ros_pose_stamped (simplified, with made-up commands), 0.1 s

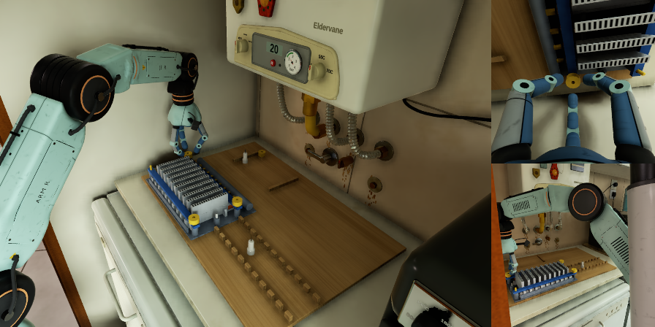R 491 296 81, 0 0 -100, -79 61 0, 35, tips 0 -26 146, 22 13 146, -22 12 147. Base. Camera 118 -526 580, 50 69 -53, 82 -58 1
pose: {position: {x: 0.4909, y: 0.2955, z: 0.0811}, orientation: {x: 0.442, y: -0.897, z: 0.000, w: 0.002}}
gripper: {position: 0.0352}
thumb: {thumb_x: 0.0000, thumb_y: -0.0258, thumb_z: 0.1461}
index: {index_x: 0.0217, index_y: 0.0134, index_z: 0.1463}
middle: {middle_x: -0.0225, middle_y: 0.0123, middle_z: 0.1468}
base: {forward: 0.0000, left: 0.0000, turn_left: 0.000}

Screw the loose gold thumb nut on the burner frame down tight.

pose: {position: {x: 0.4911, y: 0.2956, z: 0.0818}, orientation: {x: 0.441, y: -0.898, z: 0.000, w: 0.002}}
gripper: {position: 0.0349}
thumb: {thumb_x: 0.0000, thumb_y: -0.0253, thumb_z: 0.1464}
index: {index_x: 0.0214, index_y: 0.0126, index_z: 0.1463}
middle: {middle_x: -0.0221, middle_y: 0.0126, middle_z: 0.1463}
base: {forward: -0.0001, left: -0.0001, turn_left: 0.000}
